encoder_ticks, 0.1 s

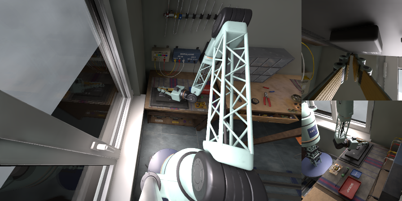R joints 10 70 128 116 75 -17, 707 183 85, 47 80 -37, -86 50 0, 8. Torso joints 211. Camera 49 217 882, 54 5 -84, 9 -100 0
2157,2845,3499,3368,2903,1854,8,211

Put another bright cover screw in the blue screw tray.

2157,2842,3501,3367,2902,1856,0,211
